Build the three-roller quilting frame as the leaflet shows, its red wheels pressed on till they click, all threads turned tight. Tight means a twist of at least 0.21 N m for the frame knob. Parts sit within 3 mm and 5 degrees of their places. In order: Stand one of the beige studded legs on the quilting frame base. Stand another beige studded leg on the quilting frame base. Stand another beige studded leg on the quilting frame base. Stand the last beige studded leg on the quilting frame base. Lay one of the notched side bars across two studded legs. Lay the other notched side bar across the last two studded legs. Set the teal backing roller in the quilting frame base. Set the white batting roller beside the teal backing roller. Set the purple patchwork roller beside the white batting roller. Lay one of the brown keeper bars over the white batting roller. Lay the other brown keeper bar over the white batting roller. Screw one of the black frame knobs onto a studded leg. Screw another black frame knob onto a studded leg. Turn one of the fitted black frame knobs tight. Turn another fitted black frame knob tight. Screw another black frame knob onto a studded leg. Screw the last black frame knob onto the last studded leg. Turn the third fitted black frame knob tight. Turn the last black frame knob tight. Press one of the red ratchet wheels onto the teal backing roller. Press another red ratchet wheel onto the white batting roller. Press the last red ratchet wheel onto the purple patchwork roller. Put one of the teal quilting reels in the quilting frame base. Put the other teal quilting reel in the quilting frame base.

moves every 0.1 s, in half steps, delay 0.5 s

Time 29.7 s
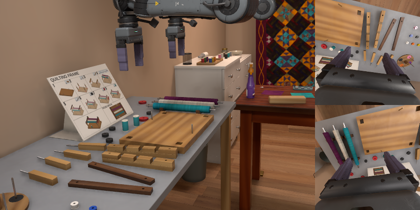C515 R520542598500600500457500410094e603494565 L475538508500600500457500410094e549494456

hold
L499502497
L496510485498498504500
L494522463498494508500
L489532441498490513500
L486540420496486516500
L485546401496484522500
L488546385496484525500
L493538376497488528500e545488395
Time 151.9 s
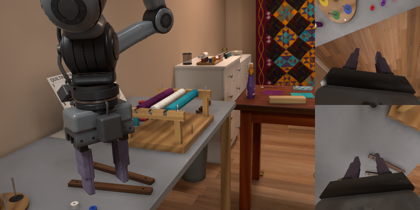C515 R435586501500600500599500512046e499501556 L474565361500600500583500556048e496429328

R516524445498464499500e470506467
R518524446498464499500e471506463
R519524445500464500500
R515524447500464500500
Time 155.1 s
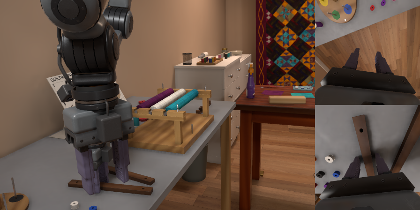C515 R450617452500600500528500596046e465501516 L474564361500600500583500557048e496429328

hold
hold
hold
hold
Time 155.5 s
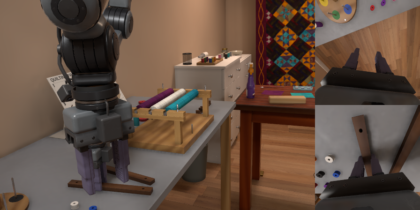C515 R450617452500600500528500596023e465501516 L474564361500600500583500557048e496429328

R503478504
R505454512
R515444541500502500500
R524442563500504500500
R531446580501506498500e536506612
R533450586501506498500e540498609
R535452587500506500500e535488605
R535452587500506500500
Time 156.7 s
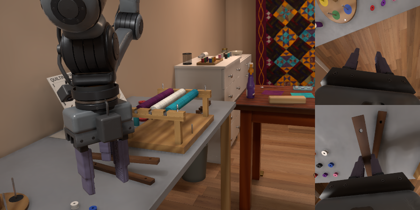C515 R457599469500600500532500595023e473504547 L474564361500600500583500556048e496429328

R535452587500506500500
R535452587
R535452587501504498500
R534454584501506498500
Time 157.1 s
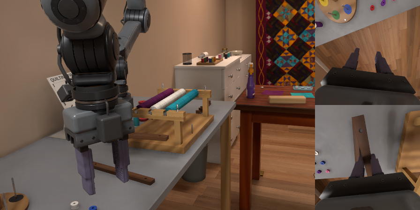C515 R465588488499600500536500593023e480498569 L474564361500600500583500557048e496429328

R531462576500506500500
R524472563500504500500
R515494541500502500500
R510512521
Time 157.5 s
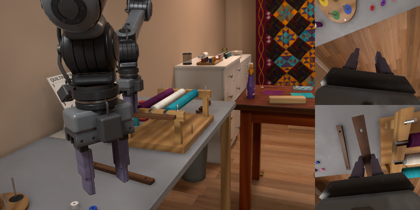C515 R473577507499600500539500592023e482486589 L474564361500600500583500557048e496429328

R503514508
R499508502
R500504500
hold
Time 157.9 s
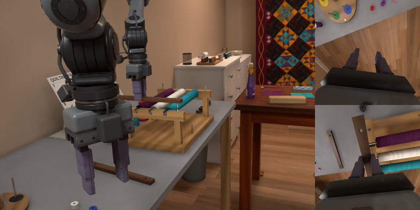C515 R480569523500600500543500590023e480471603 L473565361500600500583500557048e496429328

hold
hold
R503502499
hold
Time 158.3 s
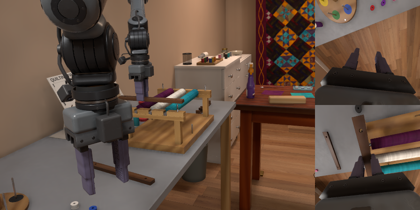C515 R481571526500600500543500590023e479470604 L474564361500600500583500557048e496429328

R503506499
R502508501
R500510500
R500510500
R500512500
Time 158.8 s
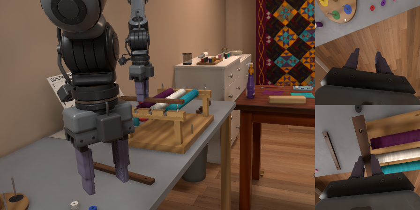C515 R482571526500600500543500590023e479470604 L474564361500600500583500556048e496429328

R500512500
R501510498
R500510500
R500510500
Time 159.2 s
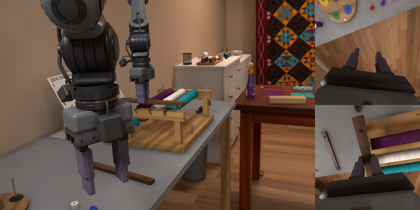C515 R482573526500600500543500590023e479471603 L474564361500600500583500556048e496429328

R500510500
R500510500
R500510500
R500510500
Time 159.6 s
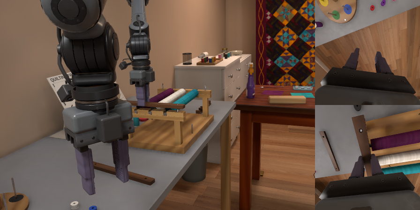C515 R482576526500600500543500590023e480472602 L474564361500600500583500556048e496429328

hold
hold
R500502500500500500511
hold
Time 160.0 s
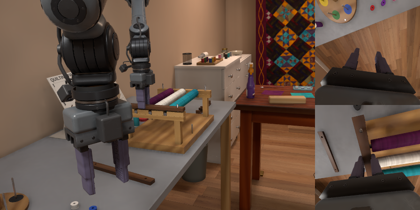C515 R482578526500600500543500590023e480473602 L474564361500600500583500556048e496429328

hold
hold
hold
hold
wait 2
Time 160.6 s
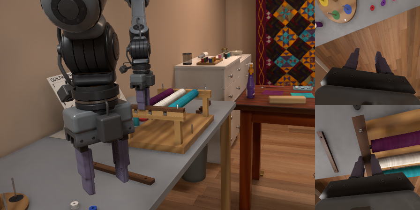C515 R482579526500600500543500590023e480474601 L474565361500600500583500557048e496429328

R500478500500500500512
R498456495
R487460476500502500500
R477476453500504500500
R466490429500506500500
R460502415500506500500
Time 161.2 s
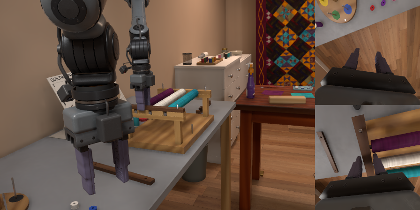C515 R482579526500600500543500590034e480474601 L474564361500600500583500556048e496429328

R459518412500506500500
R460530415500506500500
R462544423501506498500
R464558429500506500500
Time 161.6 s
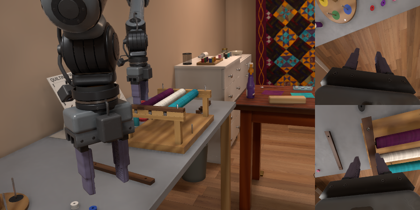C515 R479572521500600500545500589046e480475601 L474565361500600500583500557048e496429328

R468568435500506500500e476540428
R469574442500504500500e475534429
R475578447498504499500
R475576452499506502500
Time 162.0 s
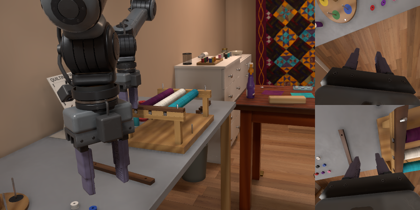C515 R470575502500600500549500587046e486489584 L474564361500600500583500556048e496429328

R478568458
R483556462498504499500
R488540474
R492526485
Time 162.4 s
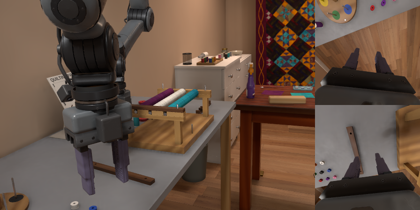C515 R462590488501600501552499585046e482499567 L474565361500600500583500556048e496429328

R496514494
hold
hold
hold
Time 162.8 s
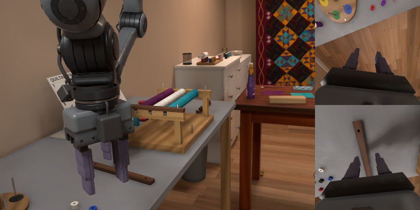C515 R457606478501600500555500583046e476503552 L474564361500600500583500556048e496429328

hold
R500518500
R500534500
R500534500
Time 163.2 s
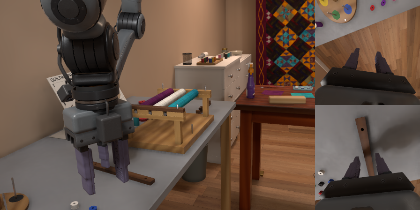C515 R456609476501600500556500583046e474504548 L474564361500600500583500556048e496429328

R500526500
R500514500502500501500
R500504500
hold
hold
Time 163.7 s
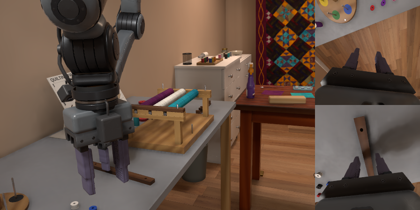C515 R456613476501600500556500583046e473504546 L474564361500600500583500556048e496429328

hold
hold
R500500500500500500460
R500500500500500500460
